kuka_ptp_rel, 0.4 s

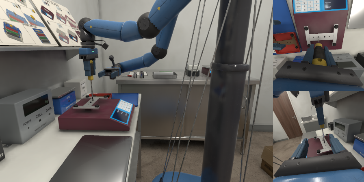R joints 39 8 67 83 -103 74, 472 -252 211, 41 91 -6, 91 -41 0, 70. L joints -37 41 59 0 -100 9, 550 -135 242, 0 0 -100, 47 88 0, 32. Torso joints 831. Base. Camera 463 740 363, -16 -96 -25, -99 17 -1

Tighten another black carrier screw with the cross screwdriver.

R: PTP_REL {A1 0.02, A2 0.06, A3 -0.11, A4 -0.01, A5 -0.01, A6 -0.04}
L: PTP_REL {A1 0.02, A2 -0.06, A3 0.12, A4 -0.12, A5 -0.26, A6 51.58}
L: GRIP(0.0)
